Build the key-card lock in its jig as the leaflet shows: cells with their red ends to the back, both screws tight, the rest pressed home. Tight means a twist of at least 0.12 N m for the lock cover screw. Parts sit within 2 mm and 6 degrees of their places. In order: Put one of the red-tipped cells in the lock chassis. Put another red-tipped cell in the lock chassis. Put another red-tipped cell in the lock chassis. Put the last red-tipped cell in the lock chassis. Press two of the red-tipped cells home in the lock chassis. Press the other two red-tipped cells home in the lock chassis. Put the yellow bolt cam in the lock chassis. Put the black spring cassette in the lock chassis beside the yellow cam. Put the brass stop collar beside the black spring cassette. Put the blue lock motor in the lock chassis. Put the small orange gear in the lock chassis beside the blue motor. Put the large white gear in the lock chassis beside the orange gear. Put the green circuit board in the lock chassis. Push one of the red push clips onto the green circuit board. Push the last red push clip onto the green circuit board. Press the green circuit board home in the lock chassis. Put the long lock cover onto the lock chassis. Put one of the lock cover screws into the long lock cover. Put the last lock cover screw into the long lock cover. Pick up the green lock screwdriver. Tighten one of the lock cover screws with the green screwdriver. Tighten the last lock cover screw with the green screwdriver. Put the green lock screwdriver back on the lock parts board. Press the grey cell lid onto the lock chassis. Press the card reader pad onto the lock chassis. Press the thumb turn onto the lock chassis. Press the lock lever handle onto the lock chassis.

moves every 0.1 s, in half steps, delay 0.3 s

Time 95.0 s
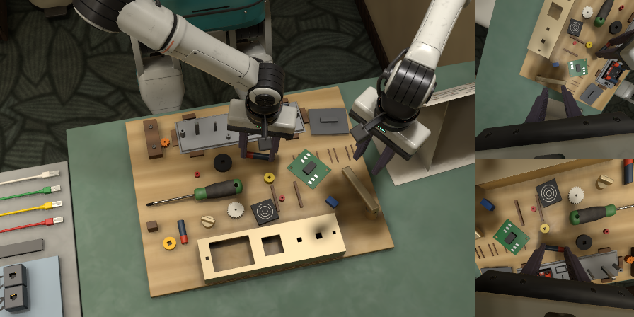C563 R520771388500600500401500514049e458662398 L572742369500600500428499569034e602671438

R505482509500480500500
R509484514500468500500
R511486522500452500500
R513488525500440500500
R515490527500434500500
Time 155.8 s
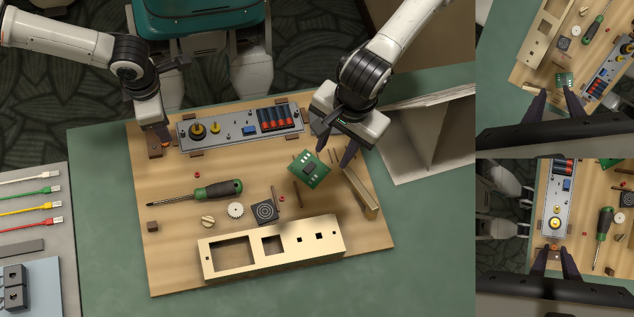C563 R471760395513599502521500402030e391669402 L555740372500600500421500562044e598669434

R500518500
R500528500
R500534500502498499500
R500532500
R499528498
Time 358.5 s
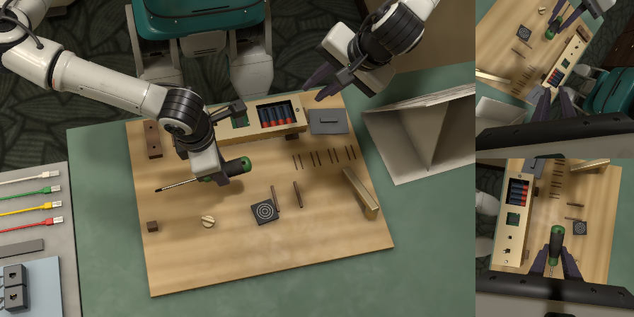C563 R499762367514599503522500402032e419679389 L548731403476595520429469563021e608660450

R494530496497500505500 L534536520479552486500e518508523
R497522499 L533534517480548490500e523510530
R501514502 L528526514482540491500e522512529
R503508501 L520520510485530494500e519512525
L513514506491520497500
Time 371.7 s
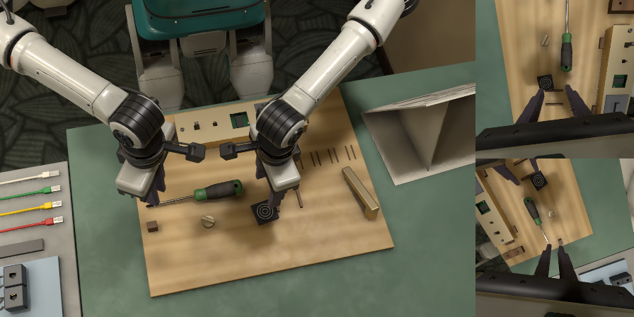C563 R471741351500600500467500406018e410667394 L524760359500600501464499593056e568677417

hold
hold
hold
hold
L502508499
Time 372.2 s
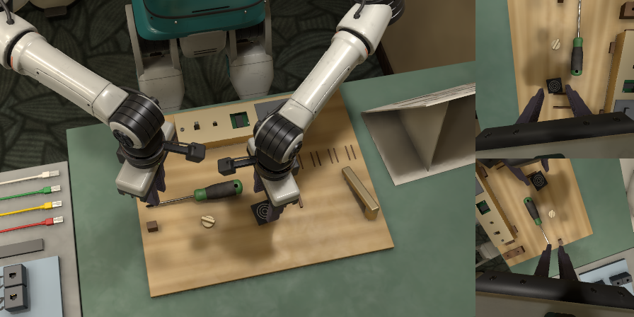C563 R471741351500600500467500406018e410667394 L524760355500600500464500593056e566678416

L502516499
L500528500
L499534498
L500534500
L500528500
L500522500502500499500
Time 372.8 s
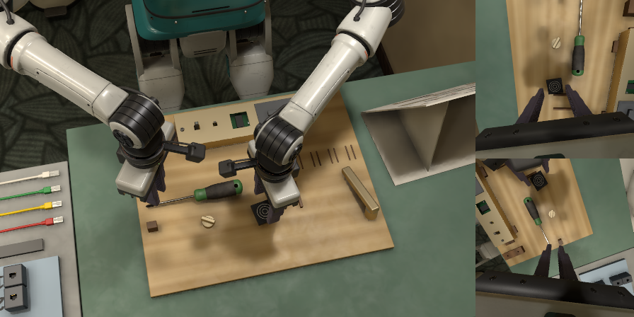C563 R471741351500600500467500406018e410667394 L524766355500600500464500593056e566681415

L500516500
L500510500
L500506500
hold
hold
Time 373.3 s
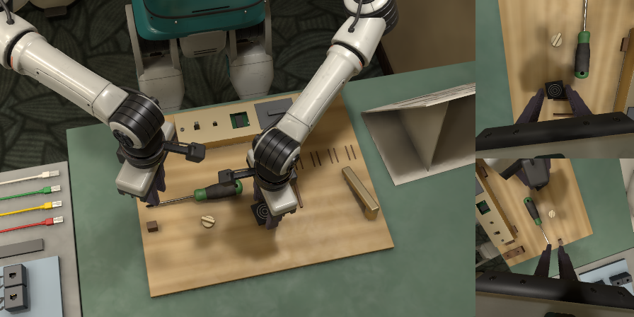C563 R471741351500600500467500406018e410667394 L524771355500600501464500593056e564684415

hold
L500500500500500500480
hold
hold
hold
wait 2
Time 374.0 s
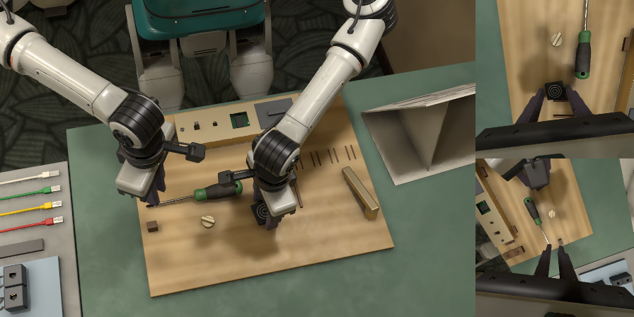C563 R471741351500600500467500406018e410667394 L524772355500600500464500593045e564685415

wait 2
L500494500
L500488500
L499480504
L498474513
L494472532500502500500
L487476551500504500500
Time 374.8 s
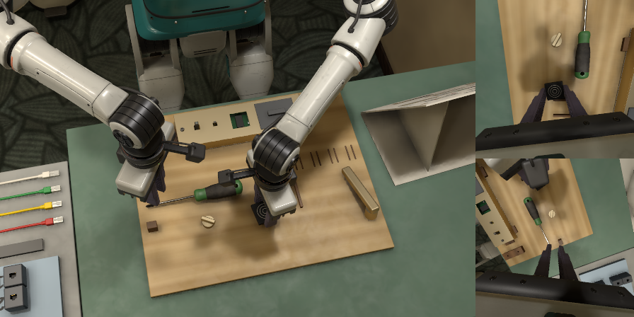C563 R471741351500600500467500406018e410667394 L524770355500600500464500593045e565683415

L480480574500506500500
L476482594502508499500e536456520
L475484603502510499500e530456520
L474484607502510499500e525462519
L474486607503510501500e518468517
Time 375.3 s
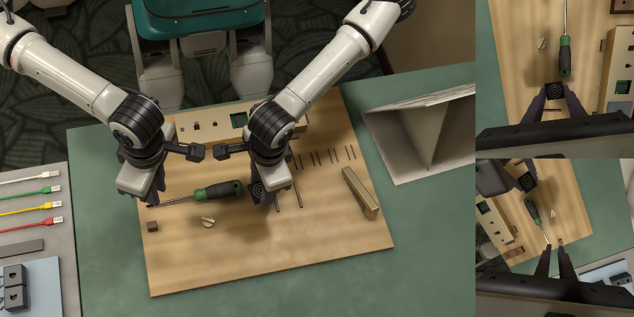C563 R471741351500600501467500406018e410667394 L519763371500600499468501595045e574673419

L475486603503510501500
L477490590503508501500
L481494571502506499500
L488502546502504499500
L492508526
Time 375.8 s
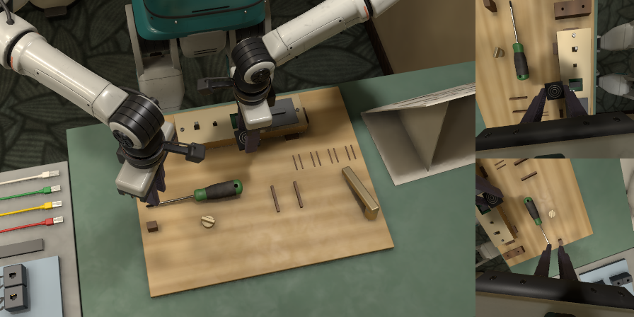C563 R471741351500600500467500406018e410667394 L513759399500600499477501597045e578664424

L496512512
L499512503
L500508500
L500504500
L500502500
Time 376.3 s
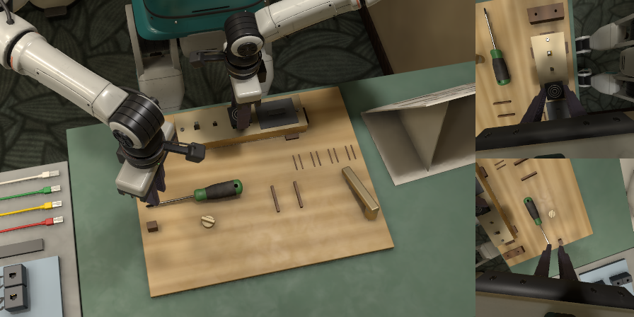C563 R471741351500600500467500406018e410667394 L510761406500600500478500598045e577664423

hold
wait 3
L500502500
L502502499500502500500
L502504499
L502506499
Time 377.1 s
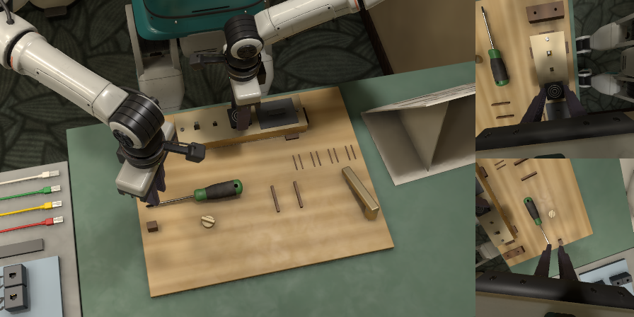C563 R471741351500600500467500406018e410667394 L510762406500600500478500598045e577665423

L500508500
L500508500
hold
L500502500
L500502500
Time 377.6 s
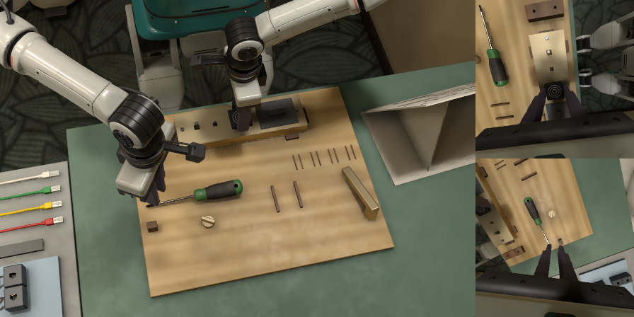C563 R471741351500600500467500406018e410667394 L511763406500600500479500598045e577665423

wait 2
L500504500
L500506500
L500512500
L500518500
L502520499
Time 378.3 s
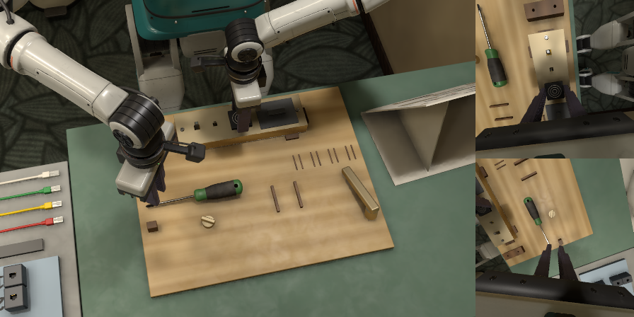C563 R471741351500600500467500406018e410667394 L511764406500600500479500598045e577666423

L502522499
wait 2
L502520499
L500516500
L500510500
L500504500
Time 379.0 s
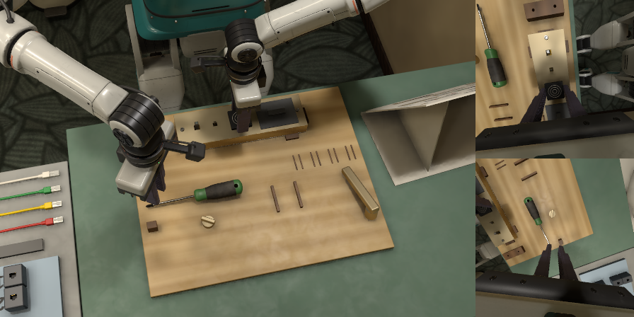C563 R471741351500600500467500406018e410667394 L511764406500600500479500598045e577666422

L500500500
L500496500
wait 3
L500498500
L500500500500500500510
L500500500500500500506
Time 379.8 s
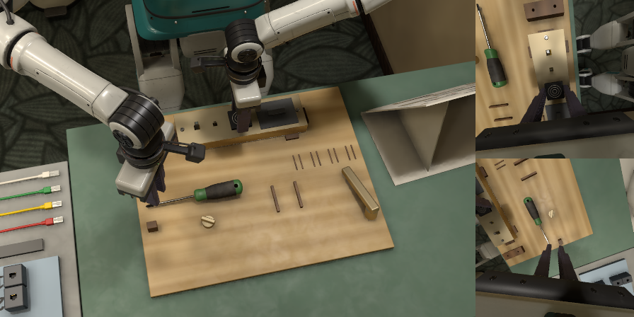C563 R471741351500600500467500406018e410667394 L511764406500600500479500598045e577666423

hold
hold
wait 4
R512510498 L500494500
R527520498 L502488499
R549536496 L507478496500496500500
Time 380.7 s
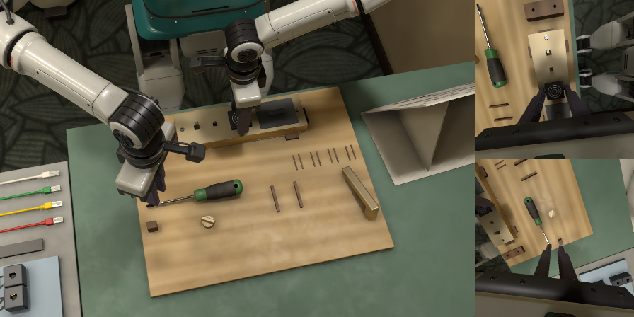C563 R471741351500600500467500406018e410667394 L511764406500600500479500598051e577666422

R567548493 L515472489500488500478
R570552494 L536470474500472500500
R563546494 L557472456500456500500e538484525
R553538495497498499500 L576476443501442502500e546488531
R543530496 L588480433499432503500e548496531
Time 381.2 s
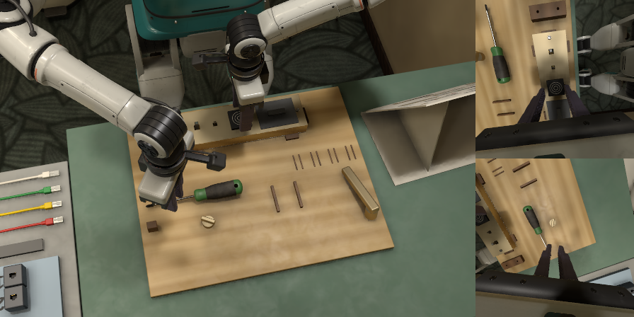C563 R483750350499600501467501406018e423673390 L513759404500600500473500596050e581663425

R528520497 L593480430498428501500e540498527
R516512497 L594480427500428500500e531496524
R506506498 L594480427497428499500e525500519
L594478427497428499500e517502513
L594480429497428499500e509500508
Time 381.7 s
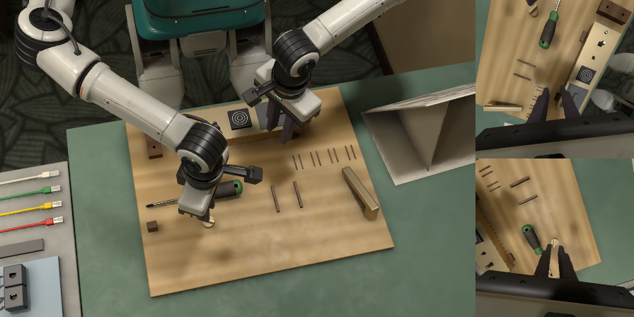C563 R494758349500600500468500405018e433677389 L536752387499600499423499564029e593662433

L594480429497428499500
R500500500 L591480430497430499500
L586482434497434499500
L572484445497444499500
L557488456499458498500
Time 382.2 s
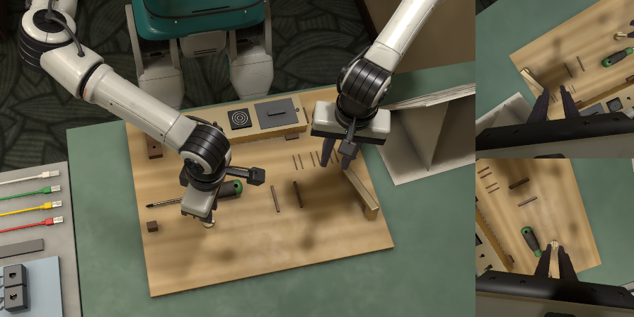C563 R495758349500600500468500405018e433677389 L562747368499600498400499500029e595663435

L539492470499472498500
L522494482497482499500
L510498492
L503500497499498498500
hold
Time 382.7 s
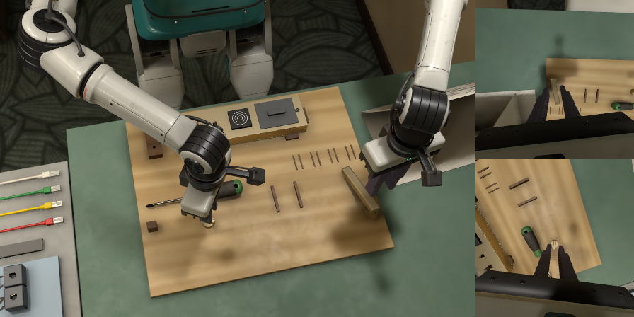C563 R495759349500600500468500405018e433677389 L578743356501600497409500459029e592666431

hold
R500508500
R499516503
R499528503500498500500
R499534503
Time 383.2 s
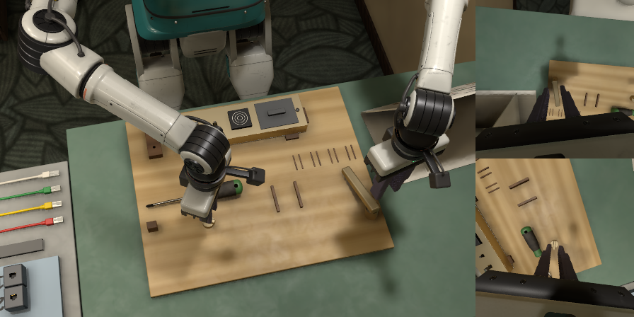C563 R495759349500600500468500405018e433678389 L579743356501600497410500457029e592666431

R499534503500498500500
R500528500
R500520500
R500516500
R500510500
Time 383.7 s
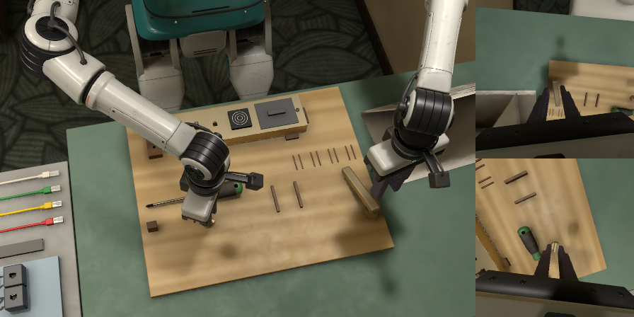C563 R495766349500600500469500405018e433682388 L579743356502600497410500457029e592666431

R500506500
hold
hold
hold
R500500500500500500482
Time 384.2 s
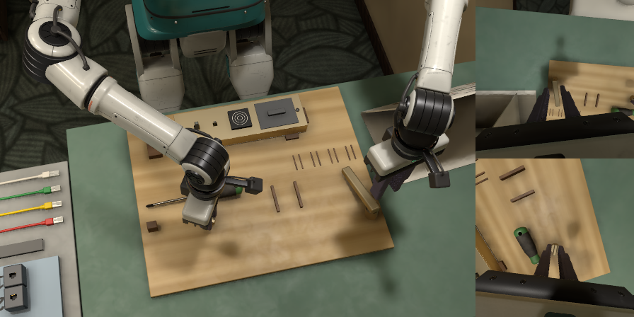C563 R495770349500600500469500405018e433683388 L579743356502600497410500457029e592666431

hold
hold
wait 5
R500490500
R500478500
R499464504500502500500
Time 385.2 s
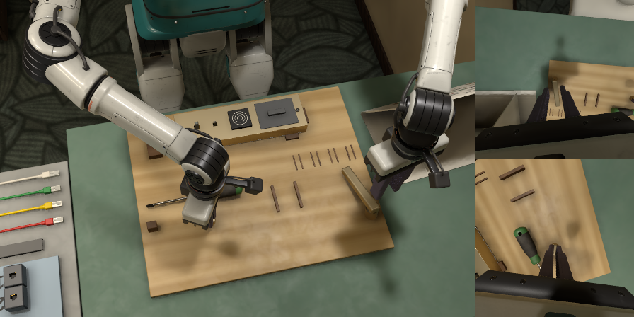C563 R495770349500600500469500405007e433683388 L579743356502600497410500457029e592666431

R501456515500508500500
R502456533500518500500
R503464554502530499500e481462506
R505476578502544499500e478456509
R507484599502554499500e478462509
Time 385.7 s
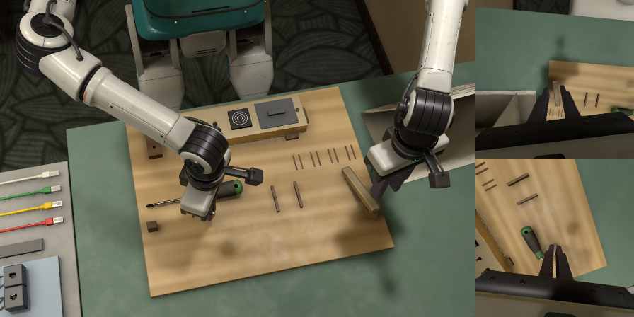C563 R495760353500600499463499407007e430677389 L579743356501600497410500457029e592666431

R506488608501560502500e482466510
R507488609503562501500e491462511
R505490610502562499500
R506490608502560499500
R505494593502554499500
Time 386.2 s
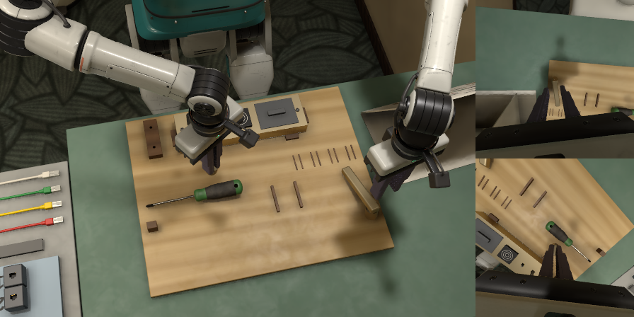C563 R496756379500600499423499437007e425666392 L579743356501600497410500457029e592666431

R505498574502544499500
R504504549503528501500
R503508528503516501500
R500512513
R499512504
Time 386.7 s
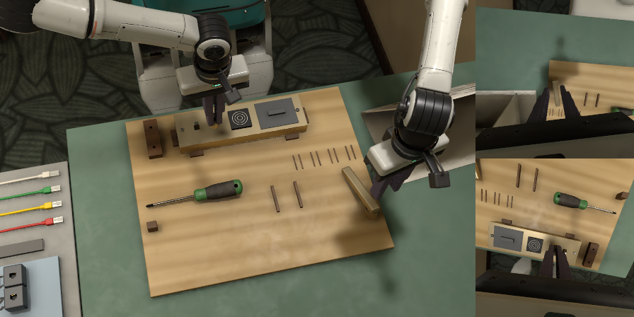C563 R497754401500600499403500476007e428659394 L579743356502600497410500457029e592666431

R500508500
R502504499
R502502499
hold
hold
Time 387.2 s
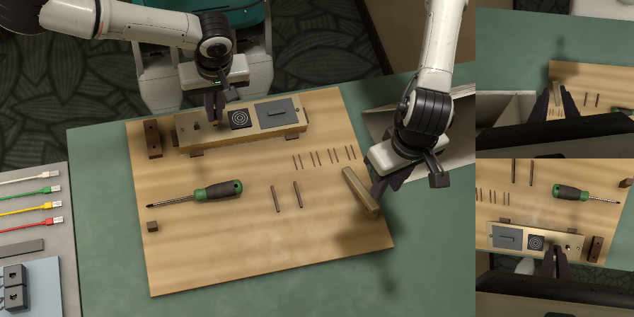C563 R497757403500600500402500479007e429660394 L579743356502600497410500457029e592665431

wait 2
R500500500
R500502500499502498500
R500506500
R500508500
R500510500
R500512500
R500510500
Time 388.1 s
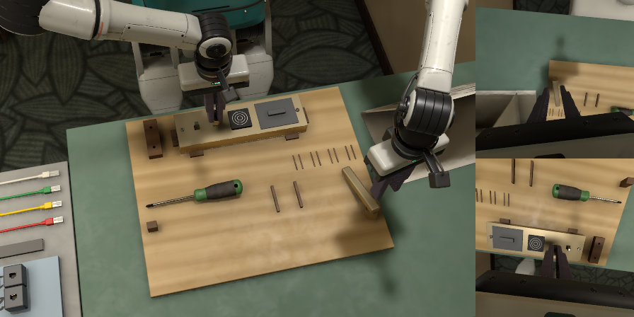C563 R497758403501600500402501479007e429660394 L579743356502600497410500457029e592665431

R500506500
hold
hold
hold
R500502500
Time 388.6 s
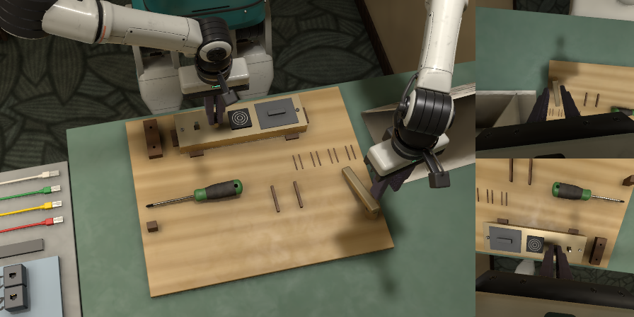C563 R497760403501600500402501479007e429661393 L579743356502600497410500457029e592665431

R500506500
R500510500
R500512500
R500514500
R500518500e511502501
R500520500e508502499
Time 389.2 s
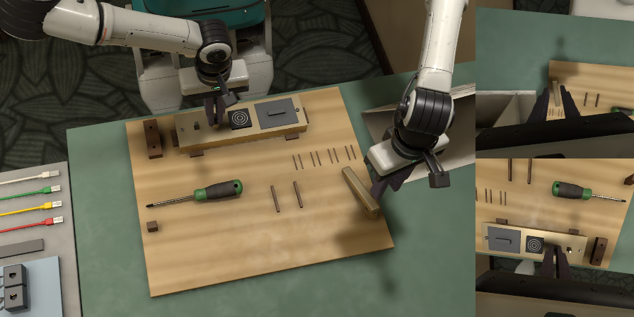C563 R497761403501600500402501479007e430662393 L579743356502600497410500457029e592665431

R500520500e506508498
Re505512496
hold
hold
hold
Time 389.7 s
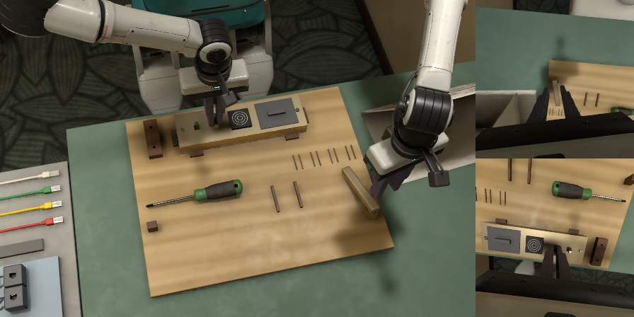C563 R497761403500600499402500479007e430661393 L578743356502600497410500457029e592666431

R500518500
R500514500
R500508500500500500500
R500502500
R500498500
R500494500
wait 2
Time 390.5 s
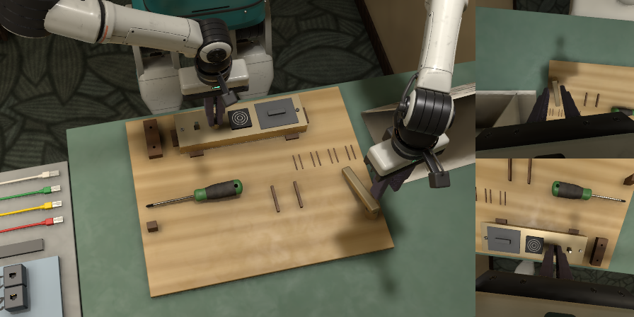C563 R497761403501600499402500479007e430661393 L579743355502600497410500457029e592666431

hold
R500496500
R500498500500500500510
R500500500500500500506
hold
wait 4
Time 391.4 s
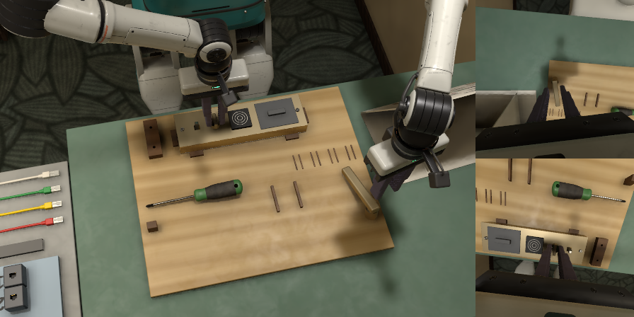C563 R497761403501600499402500479013e430661393 L579743356502600497410500457029e592666431

hold
R500492500 L500508500
R498484501 L500520500
R495472497 L500532500
R489462491 L500538500
R474462479 L500538500
R455466466 L500530500
R436470452 L500520500
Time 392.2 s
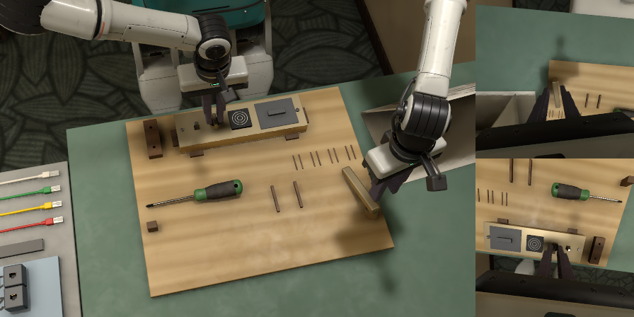C563 R496757403501600499402501479013e427658394 L579748355502600497410500457029e592668430

R421474440 L500512500
R415476433 L500506500
R412476432e421506528
R412476432e430506529
R415476433e438508529
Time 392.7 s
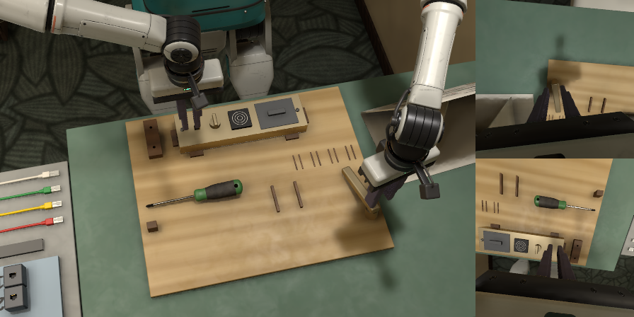C563 R481748390501600499402501479013e406658399 L579754356502600497410500457029e592671429

R418478436
R424480441
R438484451
R452488463
R468490475
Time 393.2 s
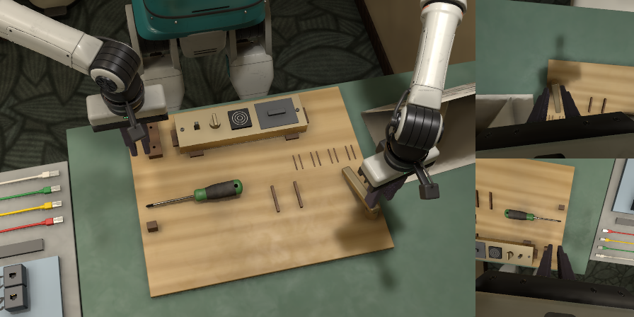C563 R456741370501600500402501479013e390661406 L579754356501600497410500457029e592671430

R480494483
R491498492
hold
hold
L500508500500502500500
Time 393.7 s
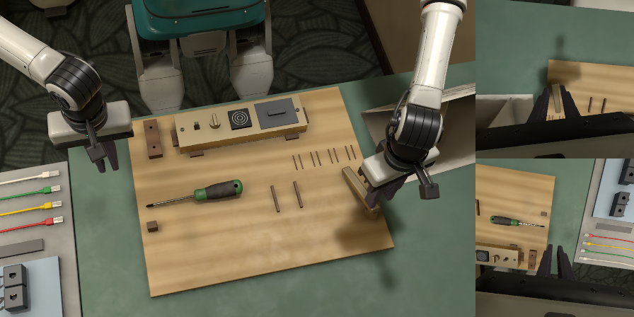C563 R447739364501600500402501479013e386663408 L579754356502600497410500457029e592671430

L500518500
L500528500500502500500
L501534502500504500500
L499534503
L500528500500502500500
